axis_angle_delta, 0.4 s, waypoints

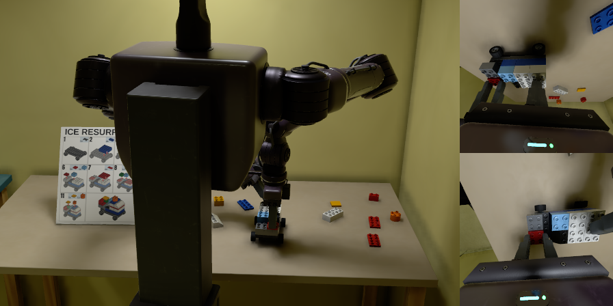R 373 -128 76, 1 0 -100, 100 8 1, 25. L 479 -96 90, -6 -57 -82, 99 -10 0, 0. Base. Camera -1080 -334 852, 91 21 -36, 22 -97 0

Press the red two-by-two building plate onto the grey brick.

right position: 0.0 0.0 0.0; rotation: -0.36 0.93 -0.13 0.2; gripper: 3.5
left position: 0.0 0.0 -0.3; rotation: 0.91 0.42 0.01 0.3
base: 0.0 0.0 0.0
